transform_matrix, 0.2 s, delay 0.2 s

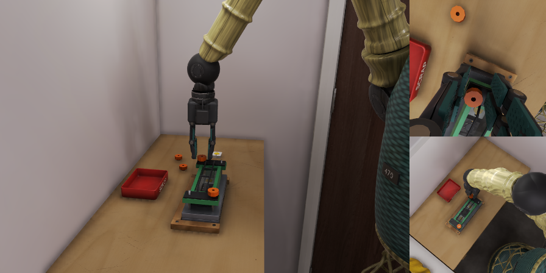R 586 -283 984, 1 1 -100, -100 9 -1, 32. Camera 631 663 1364, -5 -94 -34, -100 5 1
matrix: -0.089 -0.996 0.008 0.586 -0.996 0.089 0.007 -0.283 -0.008 -0.007 -1.000 0.984; gripper: 0.032

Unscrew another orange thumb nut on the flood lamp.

matrix: -0.599 -0.801 0.003 0.576 -0.801 0.599 0.001 -0.279 -0.003 -0.002 -1.000 0.984; gripper: 0.023
